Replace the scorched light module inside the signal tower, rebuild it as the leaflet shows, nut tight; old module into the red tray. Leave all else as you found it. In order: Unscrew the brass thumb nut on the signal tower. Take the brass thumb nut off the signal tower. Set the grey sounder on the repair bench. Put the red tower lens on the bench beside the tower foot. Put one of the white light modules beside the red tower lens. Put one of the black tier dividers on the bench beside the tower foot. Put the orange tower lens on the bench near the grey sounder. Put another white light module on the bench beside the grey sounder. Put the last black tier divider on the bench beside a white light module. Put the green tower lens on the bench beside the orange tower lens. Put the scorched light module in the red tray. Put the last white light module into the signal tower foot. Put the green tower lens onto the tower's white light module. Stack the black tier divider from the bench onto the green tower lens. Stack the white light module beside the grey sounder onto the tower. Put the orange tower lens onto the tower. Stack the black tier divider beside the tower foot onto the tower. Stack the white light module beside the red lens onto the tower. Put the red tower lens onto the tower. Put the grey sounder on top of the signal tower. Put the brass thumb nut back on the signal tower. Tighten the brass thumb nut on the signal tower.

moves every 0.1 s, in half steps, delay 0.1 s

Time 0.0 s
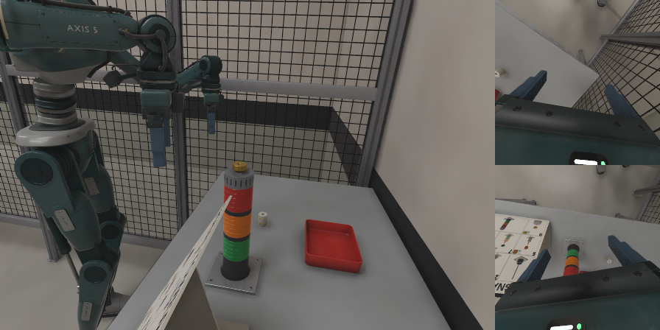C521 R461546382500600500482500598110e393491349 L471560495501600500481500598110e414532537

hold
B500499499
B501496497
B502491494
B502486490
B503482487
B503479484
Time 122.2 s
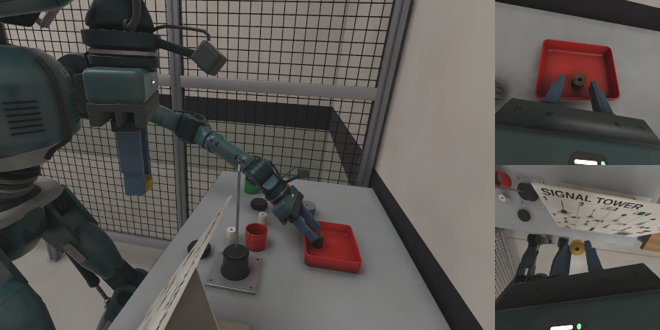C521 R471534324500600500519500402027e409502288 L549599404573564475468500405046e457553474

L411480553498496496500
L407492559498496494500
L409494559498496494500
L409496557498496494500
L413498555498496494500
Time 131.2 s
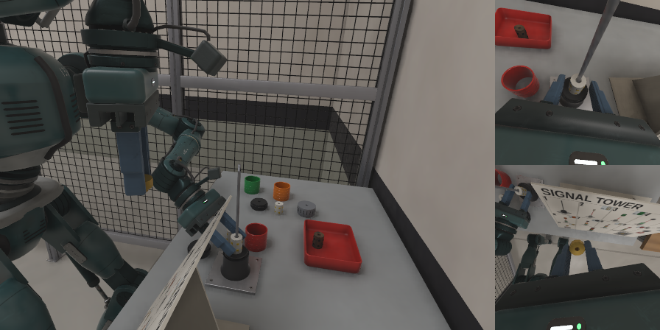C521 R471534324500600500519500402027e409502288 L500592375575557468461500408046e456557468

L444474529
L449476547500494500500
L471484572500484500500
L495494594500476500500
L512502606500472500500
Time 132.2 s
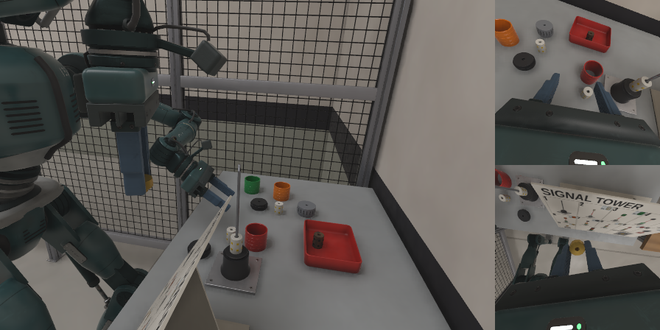C521 R471534324500600500519500402027e409502288 L496589420582558496496499400075e448555497

L522506612502470500500
L520506612500470500500
L518504610500470500500
L518504610502468500500
L518506608502470500500
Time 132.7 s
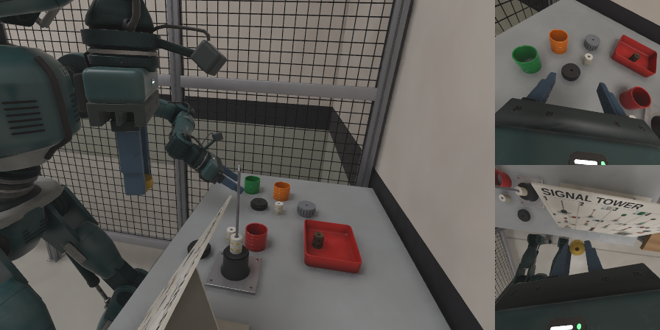C521 R471534324500600500519500402027e409502288 L502590450579558520524500403078e439551511

L518506608500470500500
L518504608500470500500
L515504592500474500500
L511504570502482500500
L507502542502490500500
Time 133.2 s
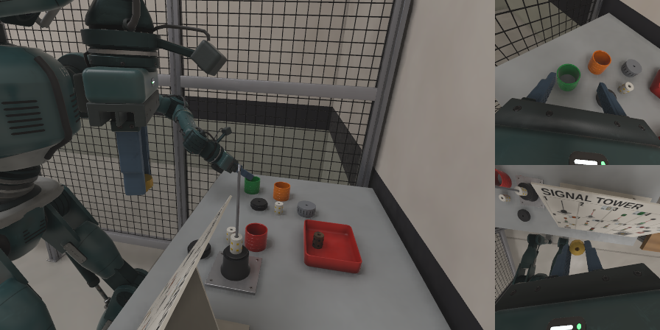C521 R471534324500600500519500402027e409502288 L506592475572558538546500411078e432546520

hold
L500500504500498500500
L500500498
hold
hold
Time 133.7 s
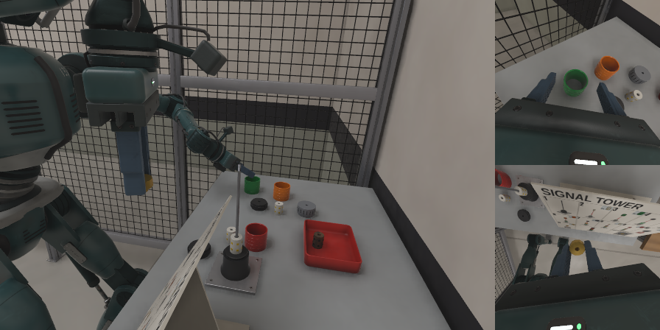C521 R471534324500600500519500402027e409502288 L506592477572558539548500412078e431546520

hold
L512514506
L522530512
L528548516
L526556514
L520554510
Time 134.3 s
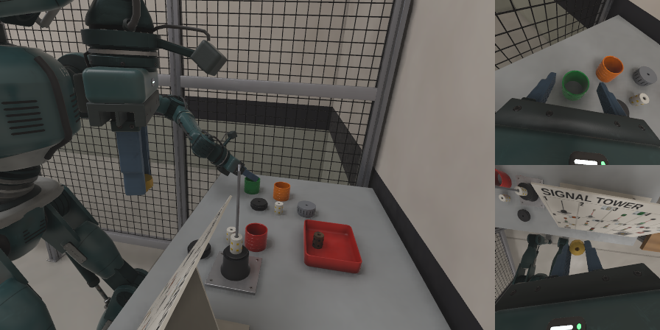C521 R471534324500600500519500402027e409502288 L511599480571558540548500412078e432549519

L514542508e506508492
L506524506
hold
hold
L500500500500500500467
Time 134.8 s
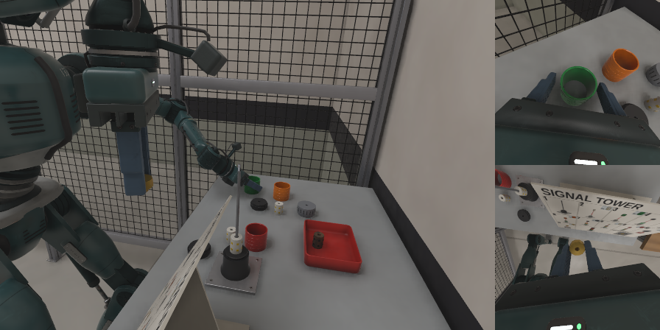C521 R471534324500600500519500402027e409502288 L514606481572558539548500412078e433550518

hold
hold
hold
hold
hold
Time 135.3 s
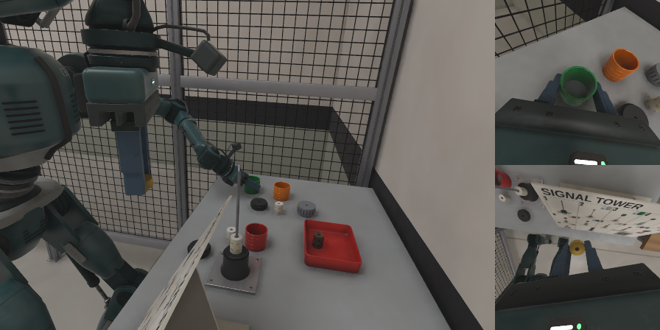C521 R471534324500600500519500402027e409502288 L514606482572558540548500412056e433550518

L500496498
L500478498
L502456500
L502426502
L500406498
L500400482500506500500
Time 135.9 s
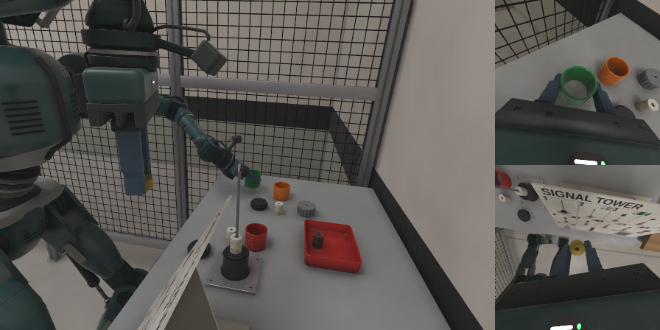C521 R471534324500600500519500402027e409502288 L514595481572558539548500412056e432545520

L499406464500512500500
L497416438500518500500
L495426418500524500500
L493438406500526500500
L494442402500528500500
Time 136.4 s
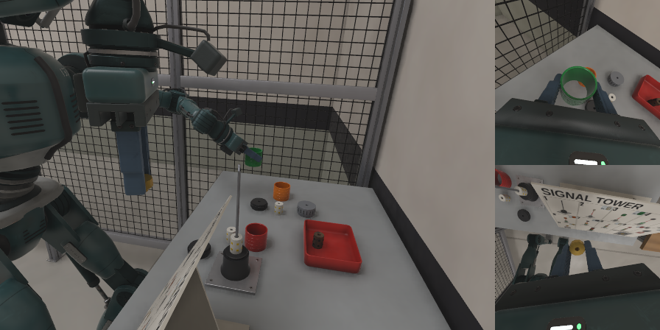C521 R471534324500600500519500402027e409502288 L513572467577558528534500406056e437541517

L494444400500530500500
L494446400500530500500e539486465
L492446400498530498500e539484461
L492446398498530498500
L492446398500530500500
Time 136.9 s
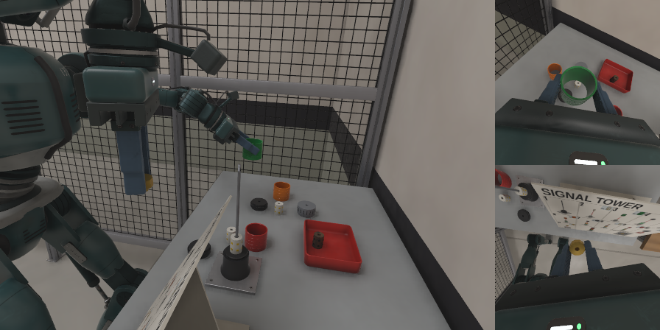C521 R471534324500600500519500402027e409502288 L510557440582557506508500400056e448538507

L492444400500530500500
L490444400500530500500
L490446400500530500500
L490446398500530500500
L490448398498528500500
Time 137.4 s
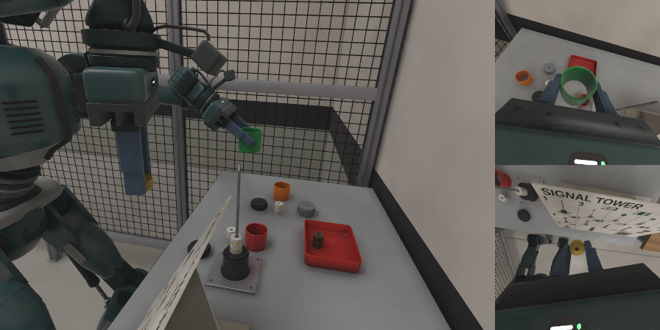C521 R471534324500600500519500402027e409502288 L507543412580558484480500402056e458532491

L490454396498526500500
L488462394500522500500
L488474394500516500500
L488486398498510498500
L491498420
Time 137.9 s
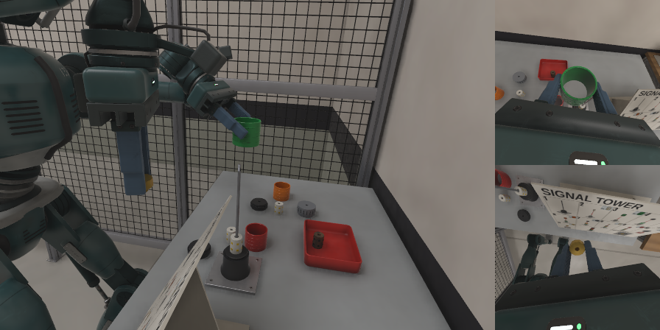C521 R471534324500600500519500402027e409502288 L504533384575558469462500408056e464527470

L495500444
L496500472500500500500
hold
hold
hold
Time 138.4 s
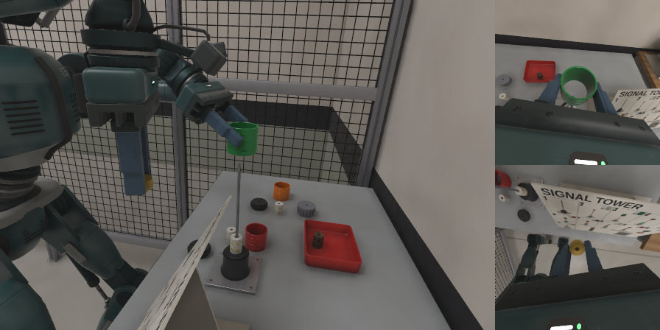C521 R471534324500600500519500402027e409502288 L503532374575557468461500408056e464526463

hold
L500522500
L500546500
L500576500
L498596500
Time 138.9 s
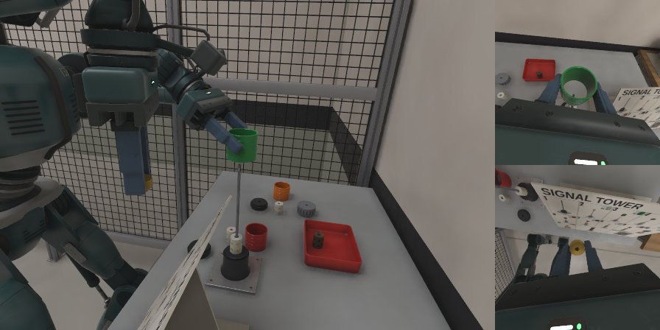C521 R471534324500600500519500402027e409502288 L503539374575557468461500408056e464531464

L496608500
L498612500
L498612502
L498610502
L496606500
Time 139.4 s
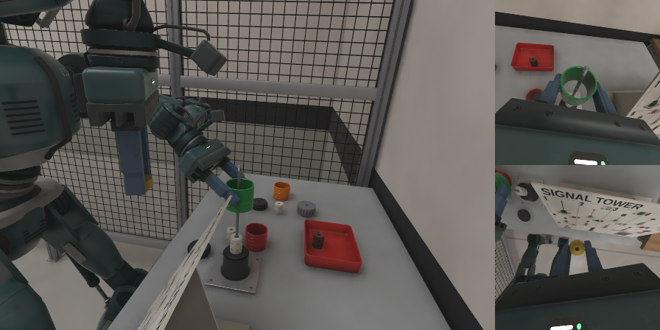C521 R471534324500600500519500402027e409502288 L503568374575557468461500408056e461546467

L496600500
L498580500
L498556500
L498538500
L500528500
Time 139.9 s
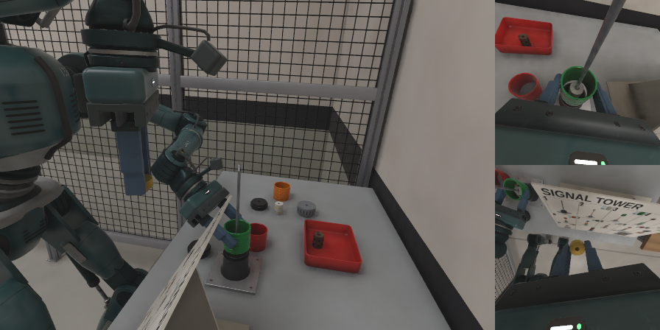C521 R471534324500600500519500402027e409502288 L503590374576557468461500408056e457555467

L500518500
hold
hold
L498504500500500502522
hold
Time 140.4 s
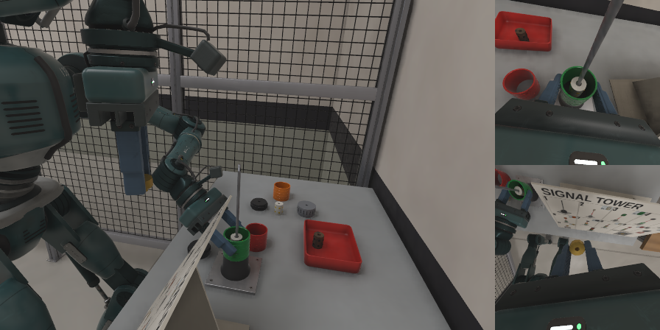C521 R471534324500600500519500402027e409502288 L503592374576557468461500408057e457556467

hold
hold
hold
hold
L492494504
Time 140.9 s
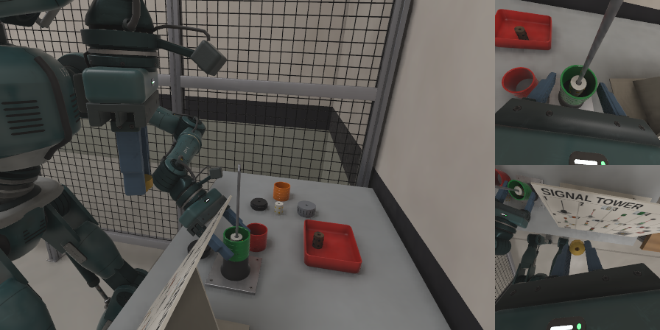C521 R471534324500600500519500402027e409502288 L503593374575558468461500408078e457556467

L476488510
L458480519
L444474529
L453480545500496500500
L477492568500488500500
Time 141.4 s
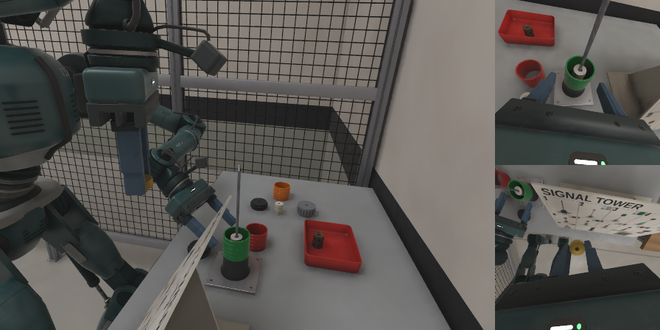C521 R471534324500600500519500402027e409502288 L492588381576557468461500408078e456556473

L503504586500482500500
L520512600500478500500
L530516604500476500500
L534518607500474500500
L534516605500474500500
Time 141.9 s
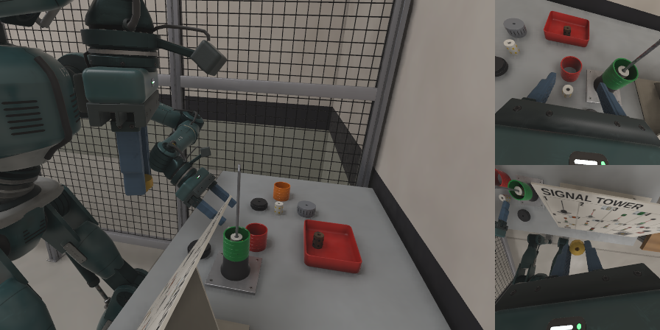C521 R471534324500600500519500402027e409502288 L497591407580557484480500402078e451555491

L532516605502474500500
L532518605502476500500
L532518607500476500500
L532516605500476500500
L530516600500476500500
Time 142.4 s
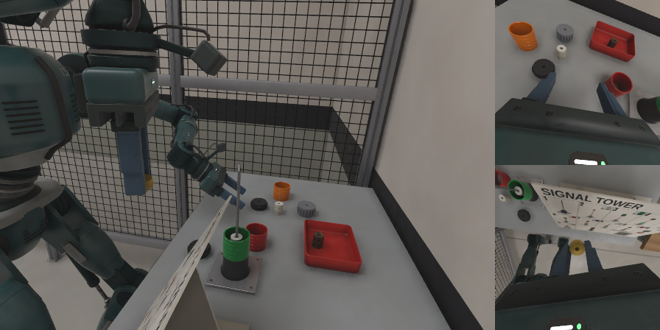C521 R471534324500600500519500402027e409502288 L506595435582557502503500400078e443552506

L527516588500478500500
L519512568502484500500
L511506540502492500500
L504502516500496500500
hold
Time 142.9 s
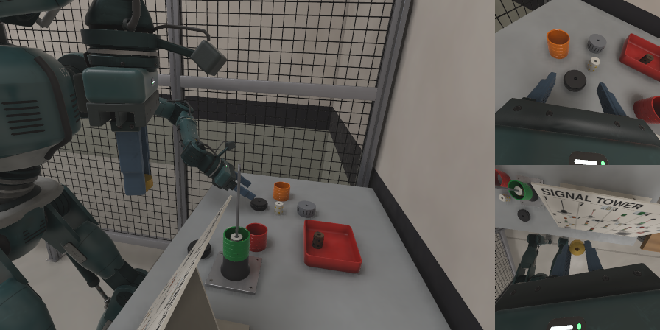C521 R471534324500600500519500402027e409502288 L510598450581557512515500401078e439551512

hold
hold
hold
L510510500
L520524502
L530538504
